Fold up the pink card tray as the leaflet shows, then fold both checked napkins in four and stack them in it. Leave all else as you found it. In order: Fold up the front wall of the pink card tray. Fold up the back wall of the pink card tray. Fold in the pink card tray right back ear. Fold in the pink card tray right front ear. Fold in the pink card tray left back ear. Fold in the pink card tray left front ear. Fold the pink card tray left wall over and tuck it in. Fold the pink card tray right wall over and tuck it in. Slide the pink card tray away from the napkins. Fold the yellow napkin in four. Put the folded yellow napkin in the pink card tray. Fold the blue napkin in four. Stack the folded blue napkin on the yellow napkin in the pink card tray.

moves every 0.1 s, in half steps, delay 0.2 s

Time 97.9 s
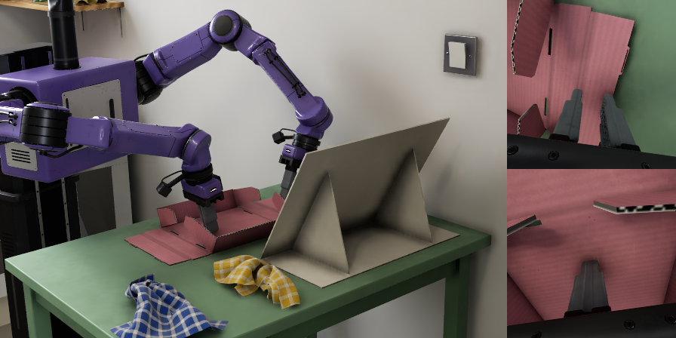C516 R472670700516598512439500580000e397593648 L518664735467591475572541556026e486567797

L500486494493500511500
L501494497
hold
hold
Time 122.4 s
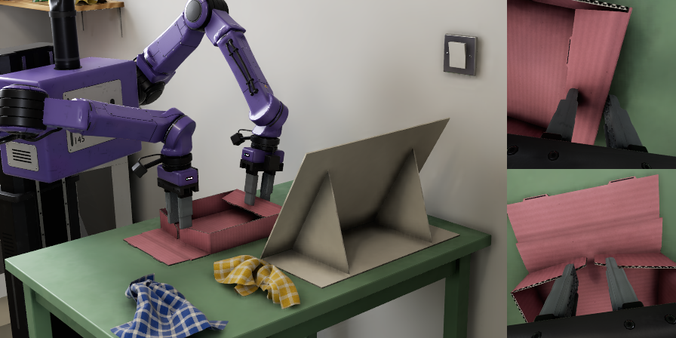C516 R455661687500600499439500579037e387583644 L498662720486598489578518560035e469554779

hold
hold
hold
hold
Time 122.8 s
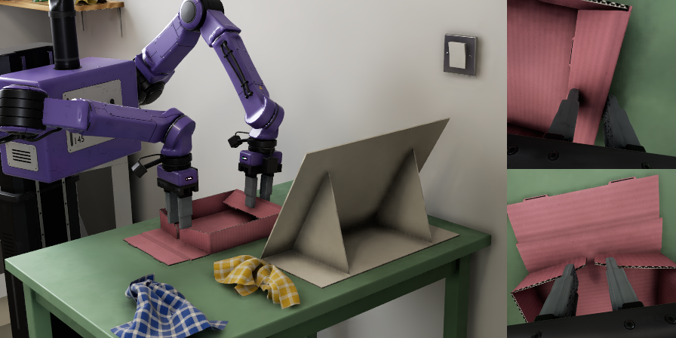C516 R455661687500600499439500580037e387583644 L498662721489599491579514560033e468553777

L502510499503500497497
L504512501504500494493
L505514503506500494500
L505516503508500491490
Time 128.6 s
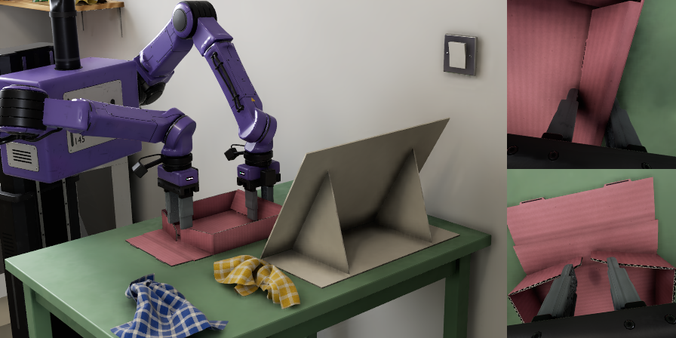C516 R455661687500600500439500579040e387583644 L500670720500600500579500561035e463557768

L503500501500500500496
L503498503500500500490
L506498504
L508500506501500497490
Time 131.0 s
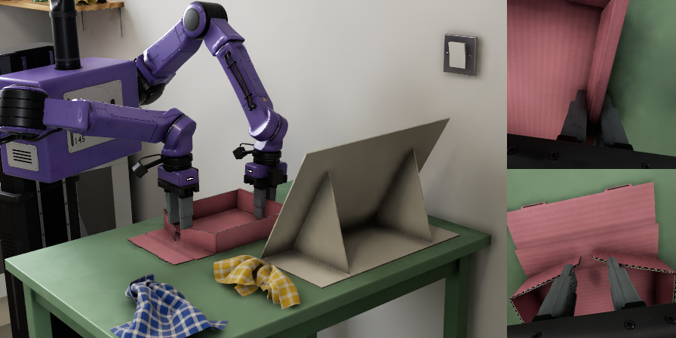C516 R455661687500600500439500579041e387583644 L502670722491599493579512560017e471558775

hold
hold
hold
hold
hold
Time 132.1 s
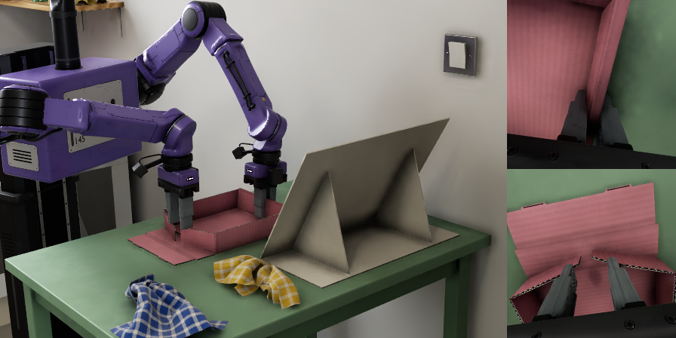C516 R455661687500600500439500579040e387583644 L502670722497600497579504561016e465556770

L501504502518500477500
L501506502515500482500e469504470
L501506502508500491491
L501506502500500500491
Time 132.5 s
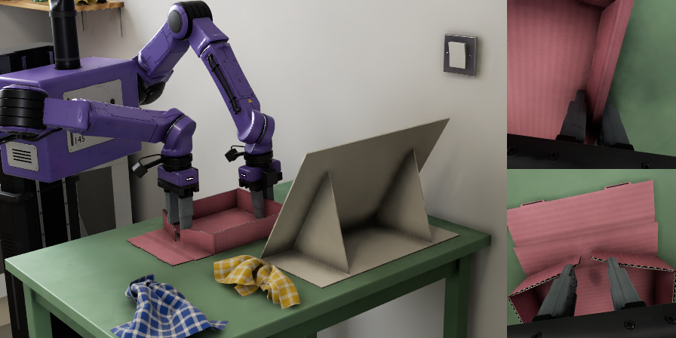C516 R455661687500600500439500579040e387583644 L503669722509599506579489561019e460556765

L498506501496500508491
L498504501493500511491
L498502501493500511492
L500500500493500511493
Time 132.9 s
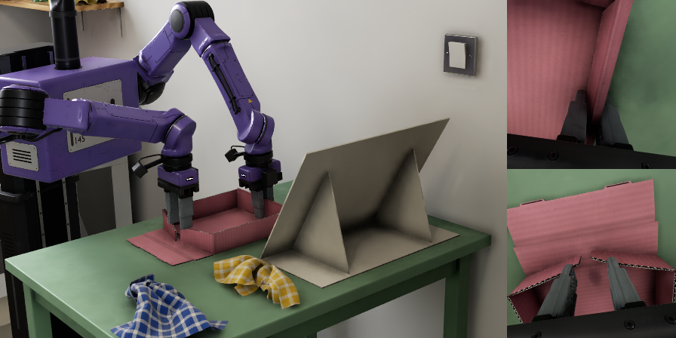C516 R455661687500600500439500579040e387583644 L502670722503600503579496561014e464556768

L500500500496500506493
L500500500497500503493
hold
hold
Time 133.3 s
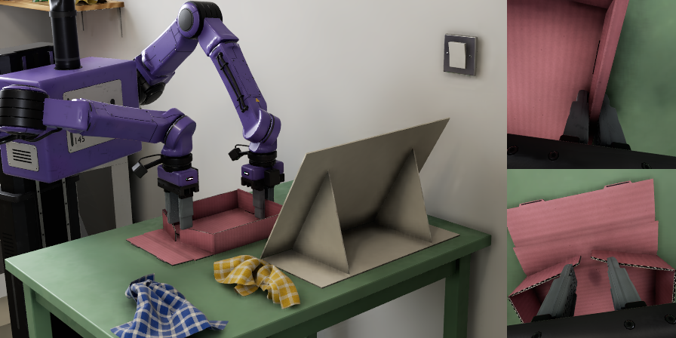C516 R455661687500600500439500579041e387583644 L502670722499600500579501561013e467557771

L500500500501500497507
L500500500503500495500
L500500500506500492500
L500500500506500492500
hold
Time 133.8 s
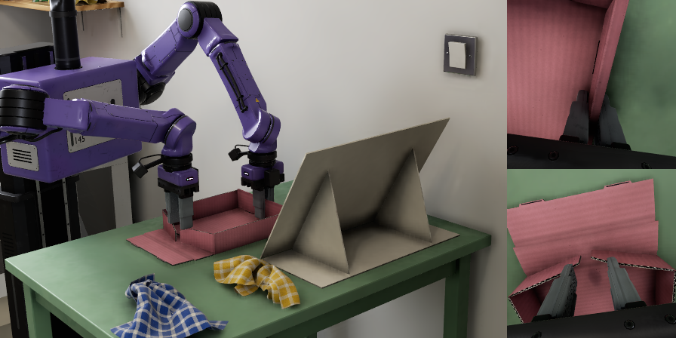C516 R455661687500600500439500579040e387583644 L502670722501600501579499561013e465556770

hold
L500502500501500502500
L499502498497500505500
hold
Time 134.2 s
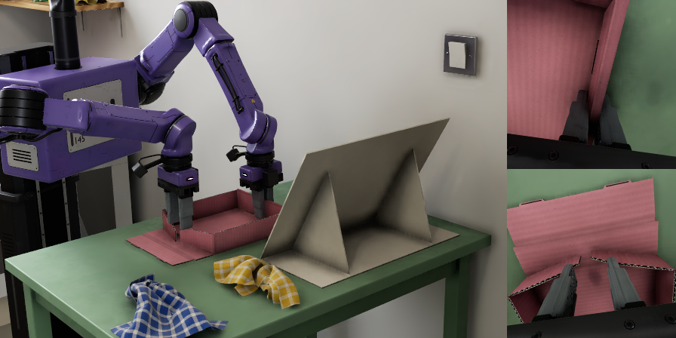C516 R455661687500600500439500579040e387583644 L502670722504600503579496561014e464556768

L500500500
hold
hold
L500500500498500501510
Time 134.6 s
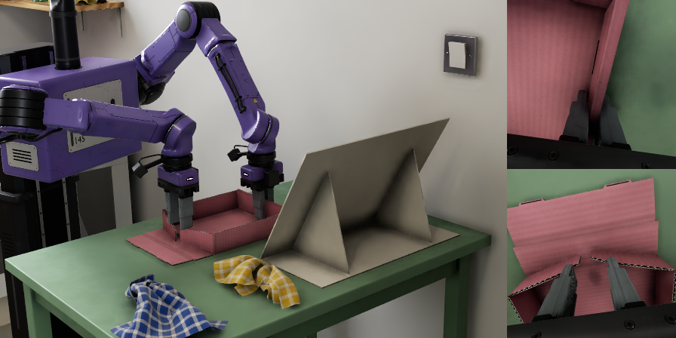C516 R455661687500600500439500579040e387583644 L502670722501600501579498561014e465557770

L500498500499500503505
L500498500499500503500
hold
hold
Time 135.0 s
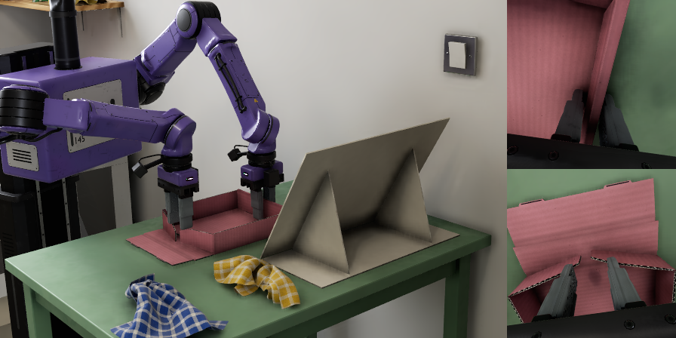C516 R455661687500600500439500579040e387583644 L502670722500600501579499561019e466557770

hold
hold
R500498500 L500494500
R500494500 L500484500500500500503
R500484500 L500470500
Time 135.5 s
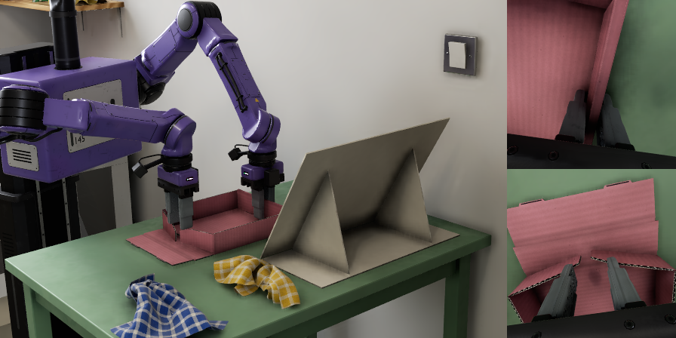C516 R455661687500600500439500579040e387583644 L502670722500600501579500561019e466557770

R500474500 L500460500
R498470501500504500500 L500454500
R497472499500508500503 L500452500
R495480497500518500500 L500456500
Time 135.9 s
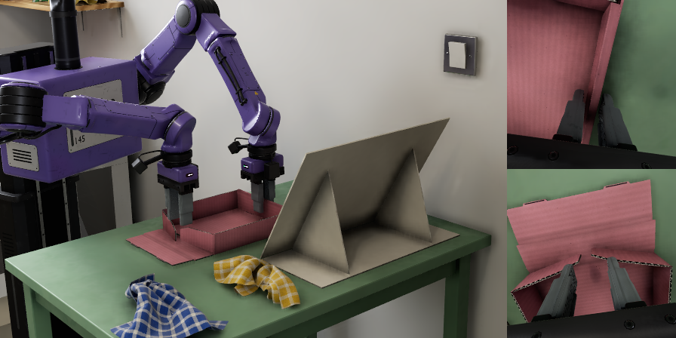C516 R455657687500600500440500580041e386581644 L502663722500600500579500561022e464553773

R494490494500528500500e489492497 L500462500
R491498491502536499500 L499474498
R488500489502540499505 L501484496
R489502491502540499500 L500494494
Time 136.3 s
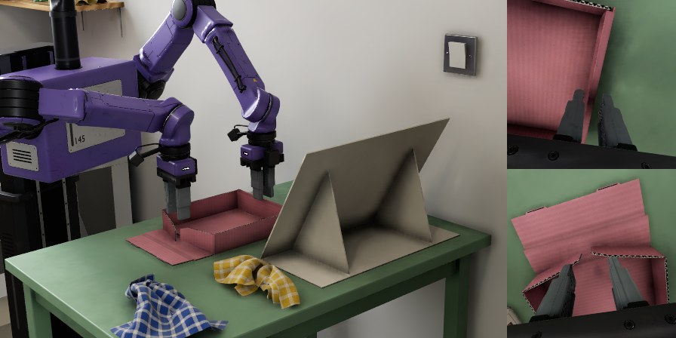C516 R454655686500600500452500588044e384579644 L502656722500600500579500561022e462550775

R489502491502540499500 L501498496500500500490
R489502491502542499500 L499502498
R489502491502542499505e486494496 L500502500500500500488
R489502491500540500500e486494496
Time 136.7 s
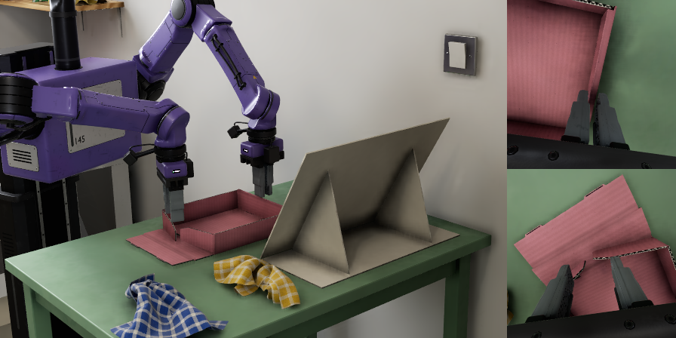C516 R452655684501600501476499597049e381577644 L502656721500600500579500561012e462550775

R489502491501540502500e486494496 L500502500
R489502491503540501500 L500504500
R489500491502542499505
R488500489502542499500 L500502500
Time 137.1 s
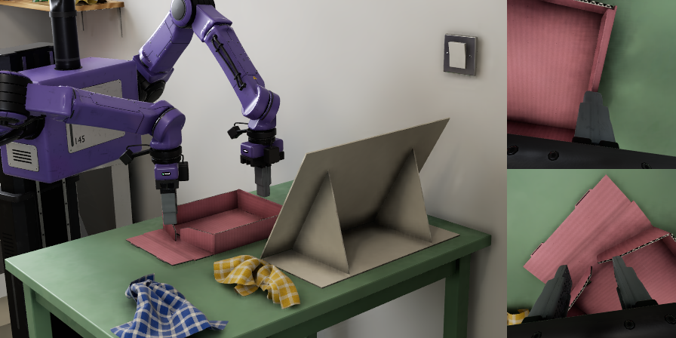C516 R450655683501600502501498600054e379576643 L502656721500600501579500561000e462550775

R488502489502542499500 L500502500
R488502489502540499500e484494497
R489502491502540499505e484494497
R489502491500540500500e487494498
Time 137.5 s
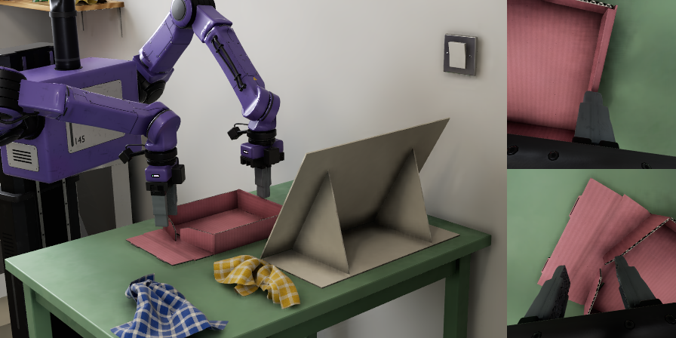C516 R448655681502600503526497596059e376574643 L502657721500600501579500561000e462551774

R489502491500542500500
R489500491502540499500
R489502491502540499505
R489500491502540499500
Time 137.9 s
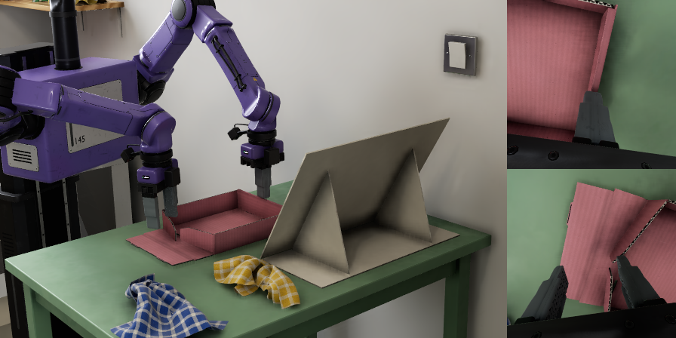C516 R446656679503600503550496587064e374572643 L502657721500600501579500561000e462551774

R489504491502540499500
R491506491502536499500e491498499
R494514494501530502500e497504497
R497528497500518500500
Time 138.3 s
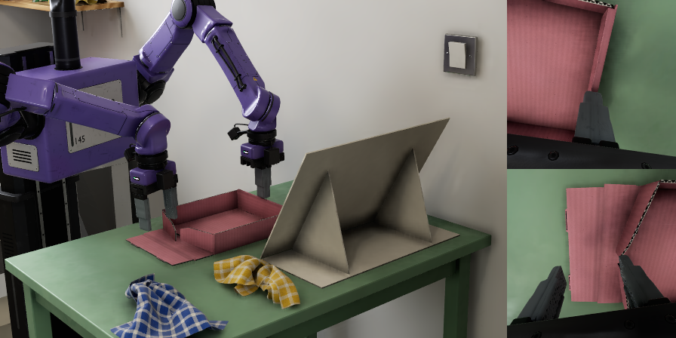C516 R444656677504600503569495572069e371571643 L502657721500600500579500561000e462551774

R500540500500508500500
R501546502
R503544501
R503534501
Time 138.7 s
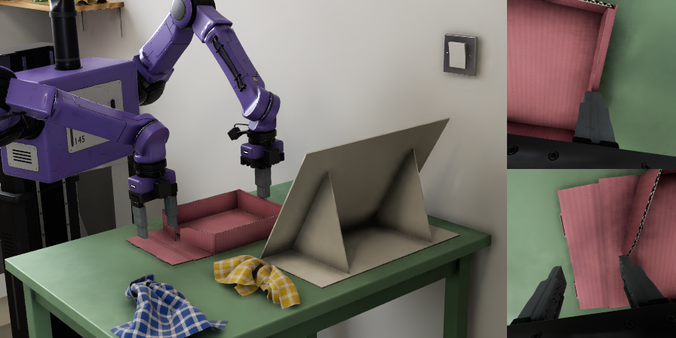C516 R444662677504600503575495566069e373573642 L502657721500600500579500561000e462551774

R500520500
R500510500
hold
hold
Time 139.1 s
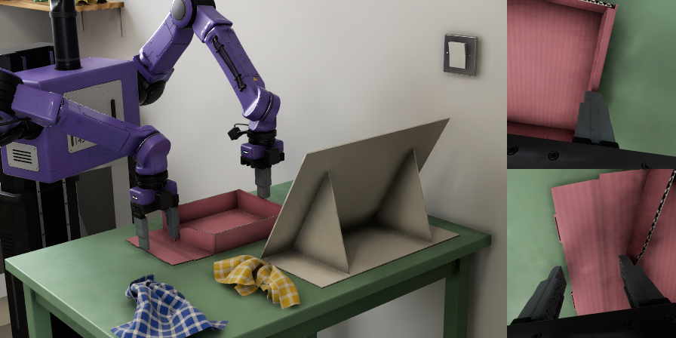C516 R444667677504600503575495566069e375574642 L502657721500600500579500561000e462551774

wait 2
L500502500
L500506500
L500508500
L500508500
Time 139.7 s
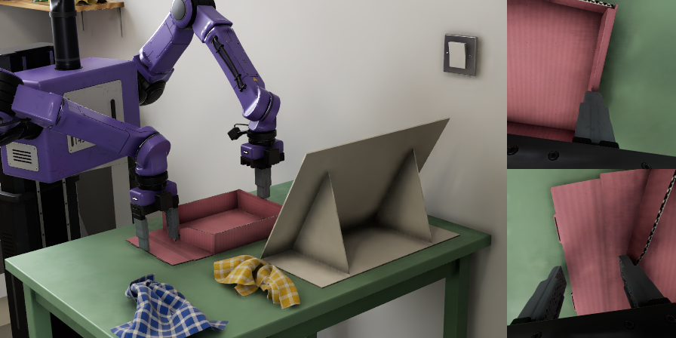C516 R444667677504600503575495567069e375574642 L502657721500600500579500561000e462551774

L500508500
L500508500
L500510500
L500512500
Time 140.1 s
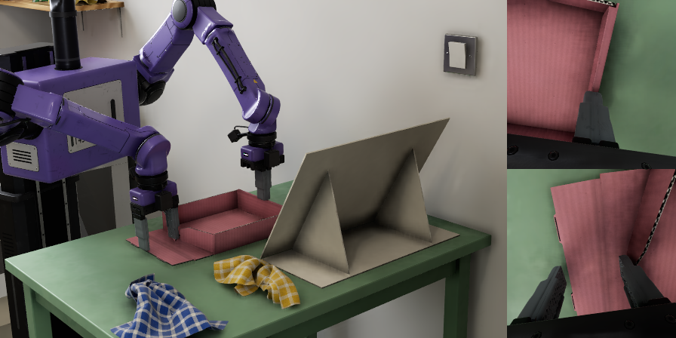C516 R444667677504600503575495567069e375574642 L502658721500600500579500561000e463551774

L500514500
L500518500
L500520500
L500522500
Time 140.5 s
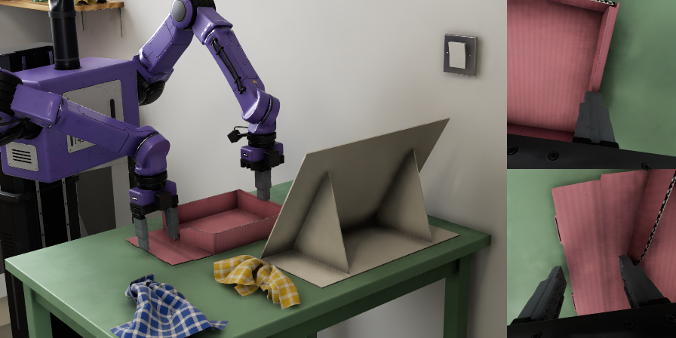C516 R444667677504600503575495567069e375574642 L502658721500600500579500561000e463552773

hold
hold
L501522502
hold
